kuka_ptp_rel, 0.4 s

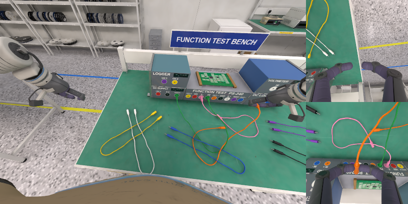R joints 130 66 -125 112 -69 -2 44, 430 -426 1014, 38 0 -92, 0 100 0, 6, tips 0 -12 130, 0 11 131. L joints 142 62 -128 128 -74 9 56, 367 373 1043, 29 -3 -96, 10 99 0, 19, tips 0 18 130, 0 -17 130. Torso joints 519. Base. Camera 96 10 1384, 64 6 -77, 10 -99 0

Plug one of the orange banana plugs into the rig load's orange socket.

R: PTP_REL {A1 -0.06, A2 0.23, A3 -0.08, A4 -0.26, A5 0.12, A6 0.05, A7 -0.44}
R: GRIP(0.0)
L: PTP_REL {A1 -0.06, A2 -0.39, A3 0.12, A4 0.10, A5 0.07, A6 0.05, A7 0.43}
L: GRIP(18.5)
SET_base({forward 0.4, left -70.4, turn_left -0.12})
